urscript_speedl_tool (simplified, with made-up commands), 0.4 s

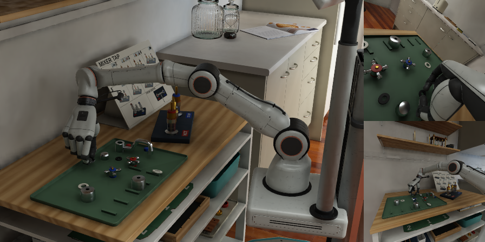R -311 838 1567, 1 100 0, -11 0 -99, 4, tips 24 48 154, 25 84 157, 9 62 94, -13 58 84, -30 58 76. Base. Camera 857, 1 40 92, 100 -1 0

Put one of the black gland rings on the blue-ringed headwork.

speedl(in_tool([0.022, -0.039, -0.061, 0.00, 0.00, 0.02]), a=5)
rq_move(255)
set_thumb([0.000, 0.003, -0.001])
set_index([0.000, -0.003, -0.001])
set_middle([0.000, -0.001, 0.004])
set_ring([-0.002, 0.003, 0.001])
set_little([0.000, 0.000, 0.000])
set_base([0.000, 0.000, 0.000])
